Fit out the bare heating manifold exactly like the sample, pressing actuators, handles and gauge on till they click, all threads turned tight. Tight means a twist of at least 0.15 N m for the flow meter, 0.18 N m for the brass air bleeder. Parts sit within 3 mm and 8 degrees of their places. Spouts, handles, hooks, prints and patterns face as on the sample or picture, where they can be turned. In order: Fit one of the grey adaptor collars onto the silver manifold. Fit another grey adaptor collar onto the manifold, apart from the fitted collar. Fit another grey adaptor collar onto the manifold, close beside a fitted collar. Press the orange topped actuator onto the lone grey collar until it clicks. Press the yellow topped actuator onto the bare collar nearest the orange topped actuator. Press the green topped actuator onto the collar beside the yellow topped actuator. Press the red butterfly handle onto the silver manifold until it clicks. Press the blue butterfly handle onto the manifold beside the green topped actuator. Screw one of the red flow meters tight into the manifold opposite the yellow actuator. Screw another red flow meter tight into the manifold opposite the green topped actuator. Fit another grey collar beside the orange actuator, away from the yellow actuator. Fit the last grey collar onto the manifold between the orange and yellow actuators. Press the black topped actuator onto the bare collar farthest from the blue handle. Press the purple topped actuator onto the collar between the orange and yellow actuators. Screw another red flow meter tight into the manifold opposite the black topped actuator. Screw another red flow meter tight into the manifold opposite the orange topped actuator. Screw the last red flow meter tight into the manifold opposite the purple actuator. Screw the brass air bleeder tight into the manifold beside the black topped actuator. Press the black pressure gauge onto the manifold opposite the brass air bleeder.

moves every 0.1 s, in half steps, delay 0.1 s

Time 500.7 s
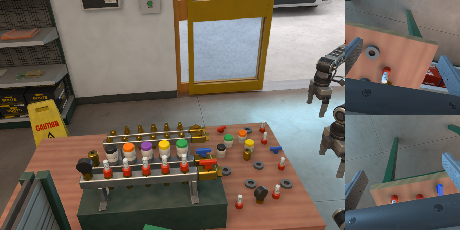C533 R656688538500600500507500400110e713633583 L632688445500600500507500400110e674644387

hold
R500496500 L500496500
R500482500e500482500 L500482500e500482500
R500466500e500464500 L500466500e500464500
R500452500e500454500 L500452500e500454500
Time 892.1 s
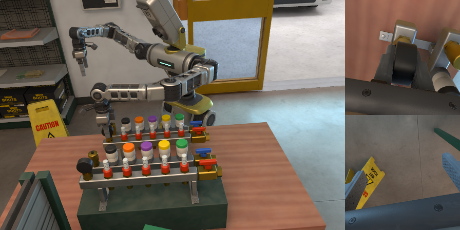C533 R367669633500600500514500401110e399632695 L420694510500600500494500600022e492642513

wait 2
L500508500
L500518500
L500526500
L500534500
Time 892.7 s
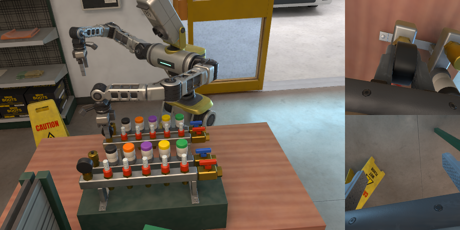C533 R367669633500600500514500401110e398632695 L420694510500600500494500600022e491642513

L500540500
L500544500
hold
hold
L500528500
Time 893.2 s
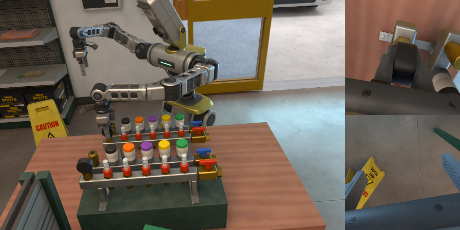C533 R367669633500600499514500401110e398632695 L420694510500600500494500600022e491643514

L500512500
L500502500
L500496500
L500494500
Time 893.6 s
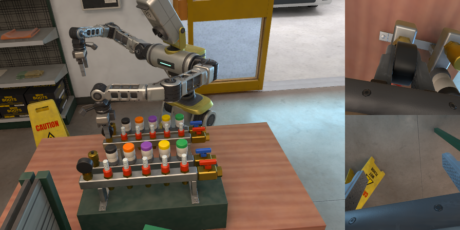C533 R367669633500600500514500401110e399632695 L420694510500600500494500600022e492642513

hold
hold
L500496500500500500510
L500498500500500500509
hold
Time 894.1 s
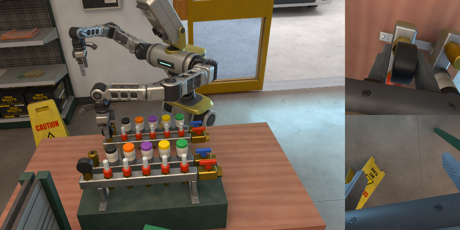C533 R367669633500600500514500401110e399632695 L420694510500600500494500600032e492642513

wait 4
L500502500
hold
hold
hold
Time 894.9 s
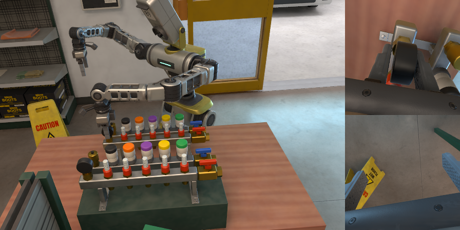C533 R367669633500600500514500401110e399632695 L420694510500600500494500600031e492642513

L500480500
L500456500500502500500
L500426500500506500500
L500404502500512500540
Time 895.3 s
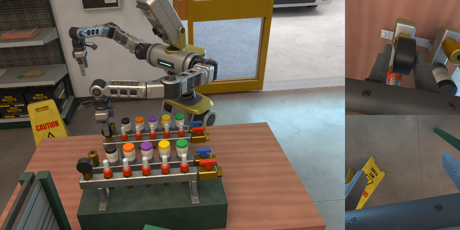C533 R367669633500600500514500401110e399632695 L420685510500600500496500600031e491638514

L501392506500520500540
L501390510500528498540
L500392516500532498539
L501394526500532500500
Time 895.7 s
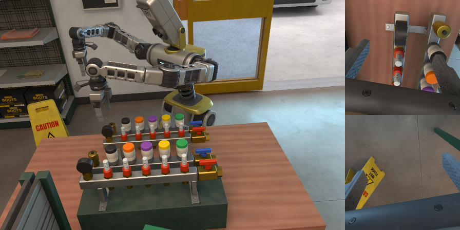C533 R367669633500600500514500401110e399632695 L420662512501600500515500599110e488626520

L502398538500532500500
L502404550500534500500e489440548
L502416566500534500500e496438549
L503428580500534500500e499444546
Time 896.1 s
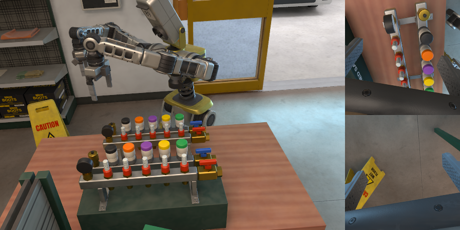C533 R367669633500600500514500401110e398632695 L420641523500600500539500592110e486614530

L505446592500534500500e503454540
L503460598500532500500e505458540
L505468596500528500500e502464538
L504472586500524500500e498474536
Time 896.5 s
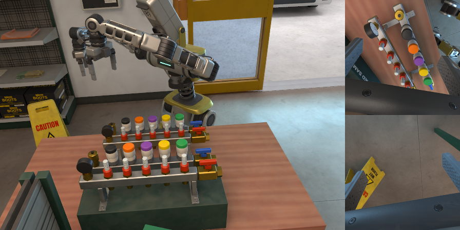C533 R367670633500600500514500401110e398632695 L421631544500600499560500580110e487604538

L503480562502516500500e497484527
L502488538502510500500
L500494516
hold
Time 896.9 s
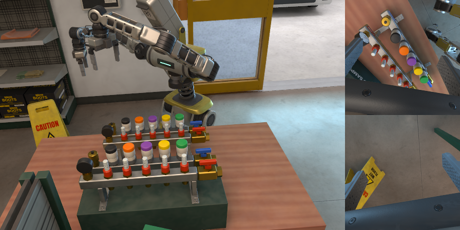C533 R367669633500600500514500401110e398632695 L421628553500600500567500575110e486602543

L500500500
hold
L500500500
hold
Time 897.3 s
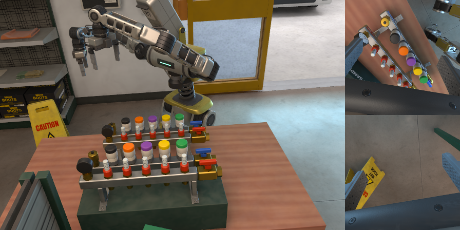C533 R367669633500600500514500401110e398632695 L421628553500600500566500575110e486602543

hold
hold
hold
hold
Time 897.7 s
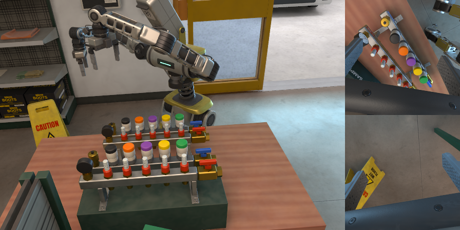C533 R367669633500600500514500401110e398632695 L421628553500600500566500575110e486602543

done
